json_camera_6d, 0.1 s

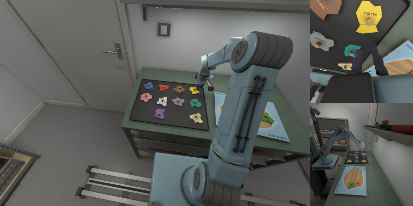R 288 -98 771, 0 61 79, 87 -39 29, 22. Base. Camera 637, 0 -61 -79
{"arm": {"position": [0.288, -0.098, 0.771], "rotation": [-0.485, -0.691, 0.536, 0.875, -0.386, 0.293], "gripper": 0.022}, "base": [0.000, 0.000, 0.000]}

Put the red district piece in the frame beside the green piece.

{"arm": {"position": [0.237, -0.110, 0.781], "rotation": [-0.523, -0.677, 0.519, 0.853, -0.411, 0.322], "gripper": 0.022}, "base": [0.000, 0.000, 0.000]}
